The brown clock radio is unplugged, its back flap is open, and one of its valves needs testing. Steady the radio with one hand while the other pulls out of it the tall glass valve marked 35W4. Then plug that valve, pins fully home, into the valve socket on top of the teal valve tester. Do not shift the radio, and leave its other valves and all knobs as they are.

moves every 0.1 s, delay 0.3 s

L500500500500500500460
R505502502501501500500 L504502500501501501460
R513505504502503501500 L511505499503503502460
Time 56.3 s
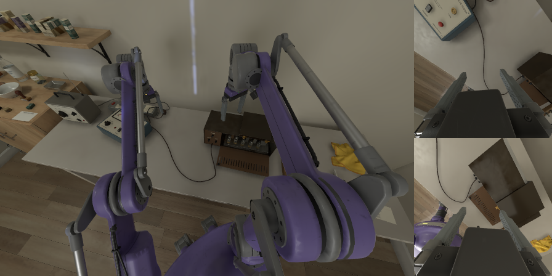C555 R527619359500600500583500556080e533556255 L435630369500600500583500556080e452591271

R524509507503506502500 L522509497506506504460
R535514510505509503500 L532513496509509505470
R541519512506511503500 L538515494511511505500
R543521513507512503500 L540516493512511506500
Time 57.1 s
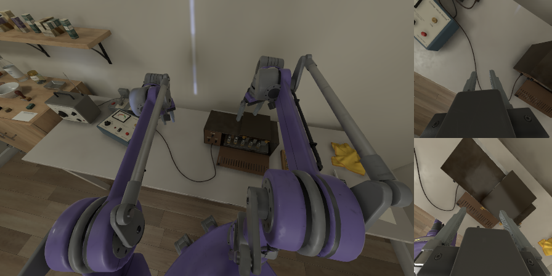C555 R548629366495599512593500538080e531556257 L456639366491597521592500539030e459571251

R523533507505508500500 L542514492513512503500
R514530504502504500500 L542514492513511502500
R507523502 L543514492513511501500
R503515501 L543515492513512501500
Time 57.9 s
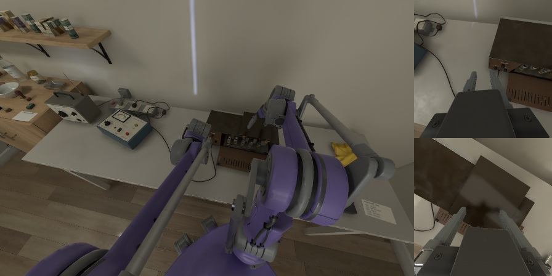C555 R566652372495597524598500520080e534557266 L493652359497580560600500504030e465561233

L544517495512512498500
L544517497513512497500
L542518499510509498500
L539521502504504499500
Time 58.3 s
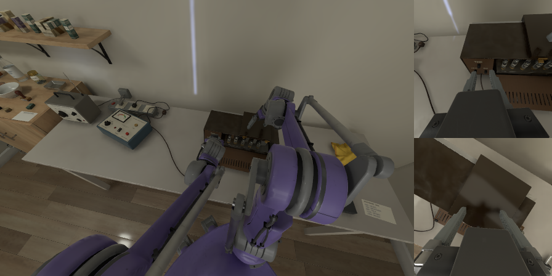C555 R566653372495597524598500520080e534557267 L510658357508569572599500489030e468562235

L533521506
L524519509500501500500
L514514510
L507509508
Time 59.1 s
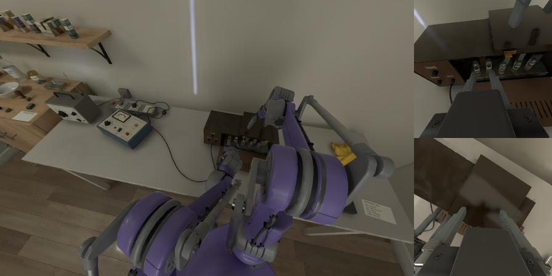C555 R566653372495597524598500520080e534557266 L536672360519557580597500476030e482572251

hold
hold
L499500501
R499504500 L496503505
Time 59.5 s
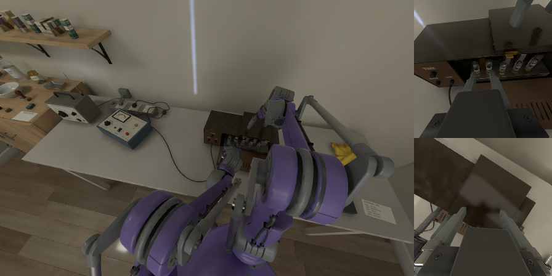C555 R566653372495597524598500520080e534557266 L536673362519557580597500476030e483573252

R498508501 L492506510
R499508501 L491509515
R500505501 L492510517
R500504500 L498511517
R500505500 L502512517
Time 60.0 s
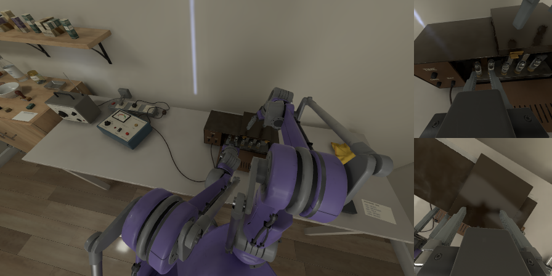C555 R566654372495597524598500520080e534557267 L535674364519557580597500476030e482574253

R500505500 L504511515
R500504500 L503509513
L502507510
L502505506
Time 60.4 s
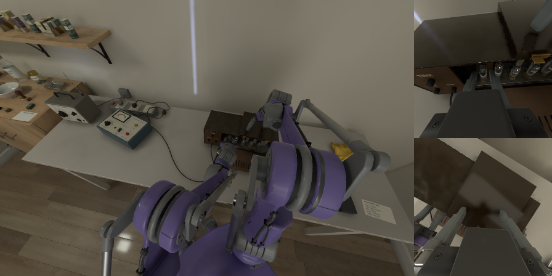C555 R566657372495597524598500520080e534557268 L533679372519557580597500476030e483579259

L501502503
hold
hold
L501500500500500500470
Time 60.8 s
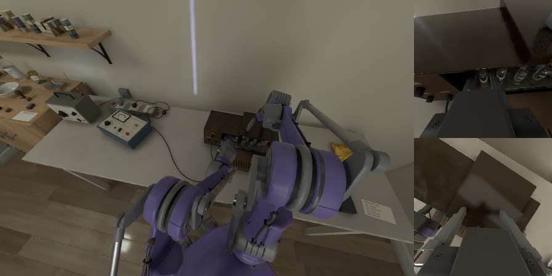C555 R566657372496597524598499520080e534557268 L534682376519557580597500476030e485583262

hold
hold
hold
hold
hold
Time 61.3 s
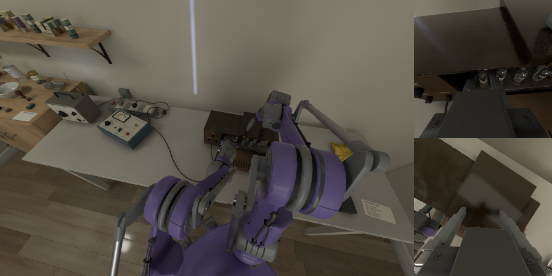C555 R566657372496597524598499520080e534557268 L534683376519557580597500476029e485583263

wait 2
L500498501
L500495501
L500491500
L500489499
L499492495
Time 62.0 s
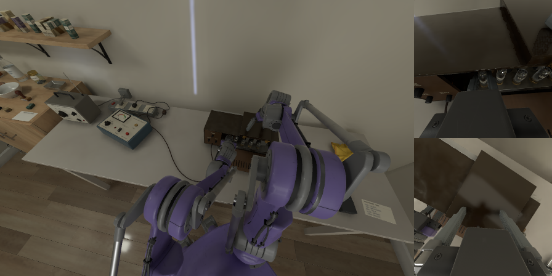C555 R566657372496597524598499520080e534557268 L534682376519558579597500476017e485583262

L498493491
L496493484
L495494479
L491493474
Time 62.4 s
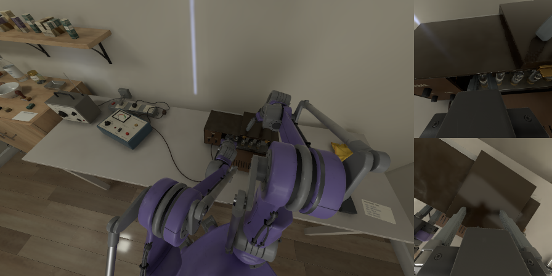C555 R566657372496597524598499520080e534557268 L534678374519557580597500476017e484580260

R500502500 L486491472500499500500
R500496499 L473491475500498500500
R500488498 L460490481500497500500
R500479497 L451490490500497500500
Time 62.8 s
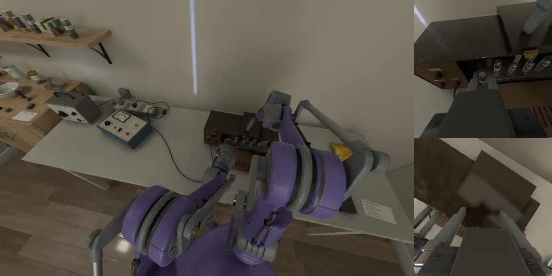C555 R566657372496597524598499520080e534557268 L531675364519557580597500476017e481575255

R500474497 L447490497500497500500
R501474497 L446490503500497500500
R501477497 L447491507500496500500
R501483498 L447491511500496500500
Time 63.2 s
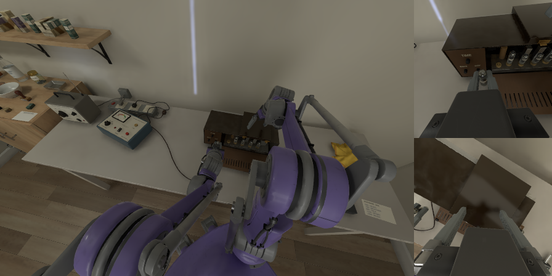C555 R566650371495597524598500520080e533557265 L512671357516557580598500480017e473568246

R500489499 L448490514500496500500
R500494500 L449490516500496501500
L449490517500497501500
L449490519500497500500
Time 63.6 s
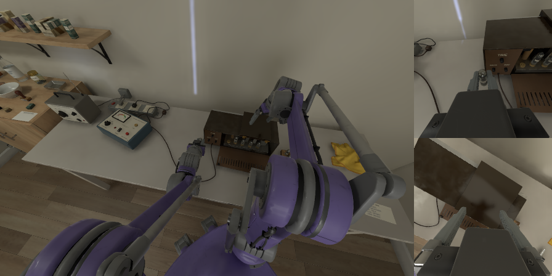C555 R566641370495597523598500520080e532556261 L489666361512557581599500485017e465564241

L450490520501496500500
L451490522501496500500
L451490522500496500500
L451491523500496500500
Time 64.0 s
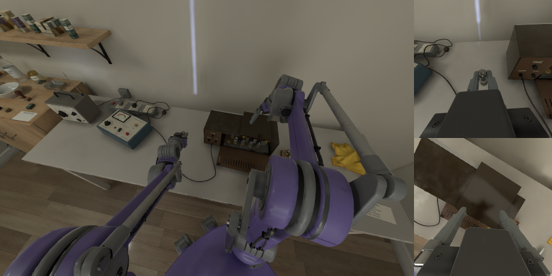C555 R566640370495597524598500520080e532556261 L466662369508558581599500490017e459564239

L451492523500497500500
L451493523500497500500
L451494522501496501500
L450495522501496501500
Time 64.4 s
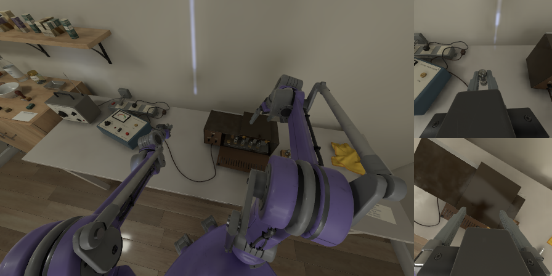C555 R566640370495597524598500520080e532556261 L447658377504558582600500495017e455566243

L450497521500496500500
L449499520500497500500
L449502519500497500500
L450506517500496500500
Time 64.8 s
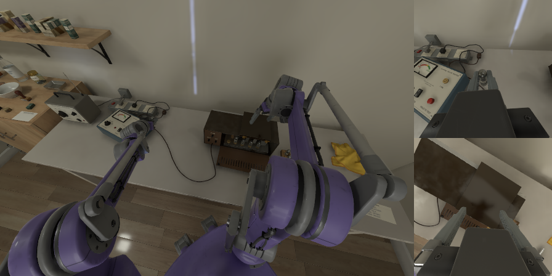C555 R566640370495597524598500520080e532556261 L422655388500557582600500500017e449571249

L453509514501496500500
L461513511
L470516508500499501500
L480517504
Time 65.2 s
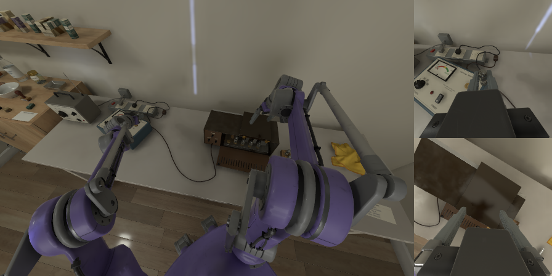C555 R566640370495597524598500520080e532556261 L403656395496558581600500505017e441579257

L489515502
L495512501
L499508500
L500505500
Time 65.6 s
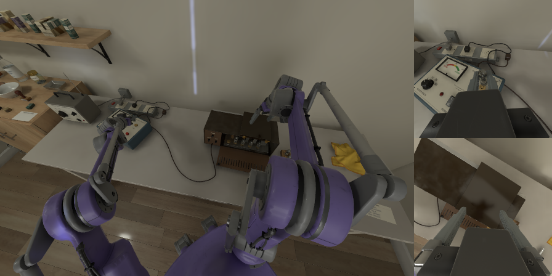C555 R566640370495597524598500520080e532556261 L389663399494557582600500507017e435588262

L500503500
hold
L500501500
hold
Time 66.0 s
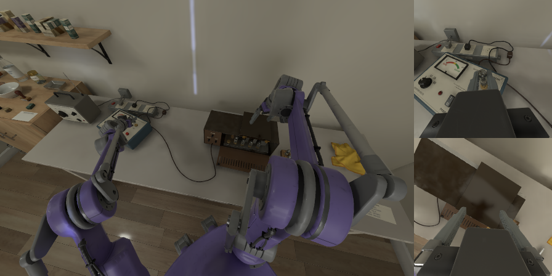C555 R566640370495597524598500520080e532556261 L388667399494557582600500507017e434590264

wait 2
L500502500
L499504500
L499506500
L499506500
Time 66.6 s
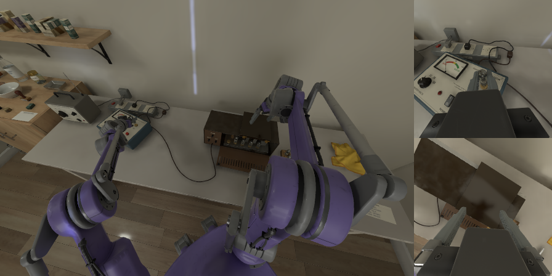C555 R566640370495597524598500520080e532556261 L388667399494557582600500507017e434590264

L499505500
L500504500
L500504500
L500505500
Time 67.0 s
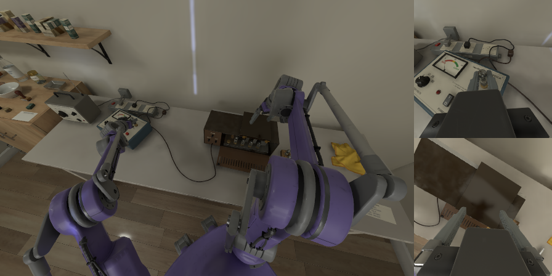C555 R566640370495597524598500520080e532556261 L387670399494557582600500507017e433591264

L500506500
L500508500
L500510500
L500510501
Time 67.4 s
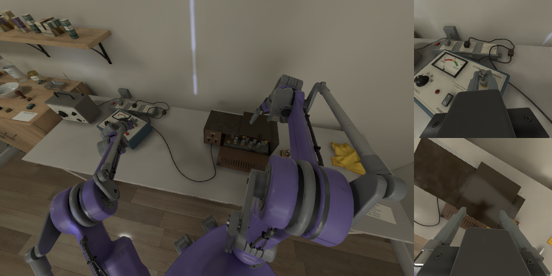C555 R566640370495597524598500520080e532556261 L387671399494557582600500507017e433592265

hold
hold
hold
L500503500
L500500500
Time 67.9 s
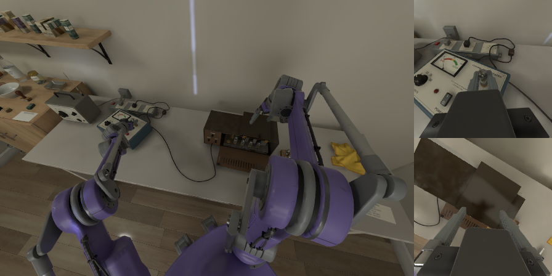C555 R566640370495597524598500520080e531556261 L387672400494556582600500507017e432593266

R499500500 L500499500
hold
hold
hold
L500499500500500500517
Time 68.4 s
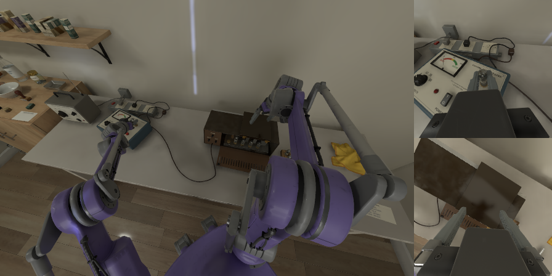C555 R566640370495597523598500520080e532556261 L387672399494557582600500507017e433592265

R500500500
hold
hold
hold
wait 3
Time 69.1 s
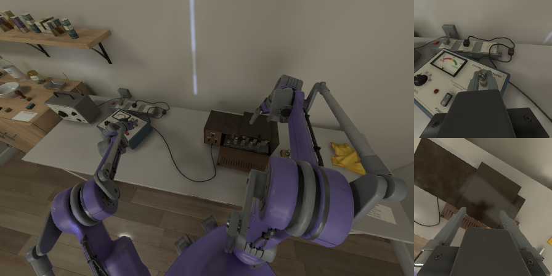C555 R566640370495597524598500520080e532556261 L387672399494558581600500507017e433592265

L501500499500500500540
L501495492500500500540
L501488485500500500532
L501479478
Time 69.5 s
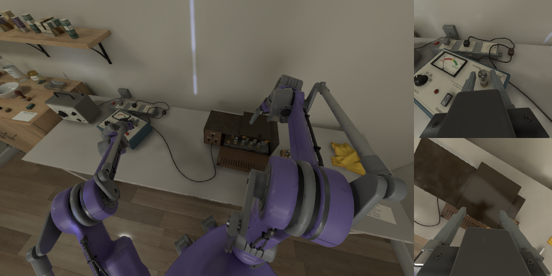C555 R566640370495597524598500520080e532556261 L387672399494558582600500507041e433592265

L502472473
L502468473
L501467477
L501474483
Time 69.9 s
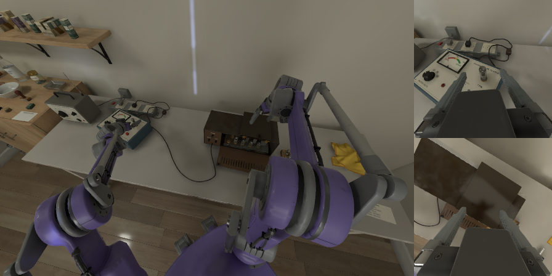C555 R566640370495597523598500520080e532556261 L388665392494558582600500507080e434586260

L501483490
L500491496
hold
L500500500
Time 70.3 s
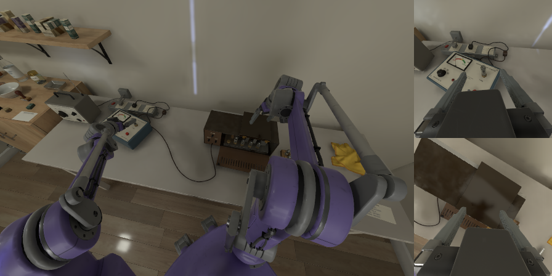C555 R566640370495597524598500520080e532556261 L388652383494558582600500507080e438575250

hold
hold
hold
hold
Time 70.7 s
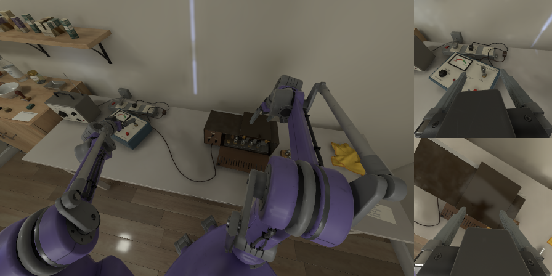C555 R566640370495597524598500520080e532556261 L389651382494558582600500507080e439574248

hold
hold
hold
hold
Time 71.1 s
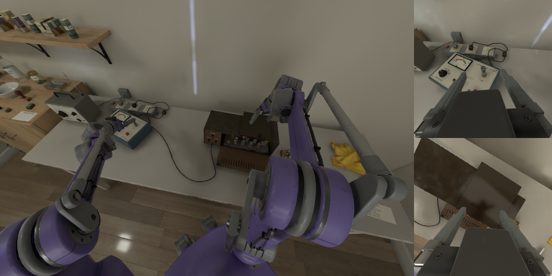C555 R566640370495597524598500520080e532556261 L389651382494558582600500507080e439574248

hold
hold
hold
hold
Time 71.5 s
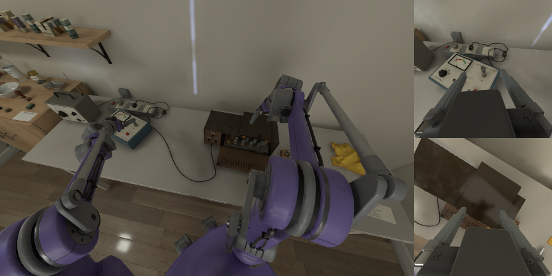C555 R566640370495597524598500520080e532556261 L389651382494558582600500507080e439574248

done
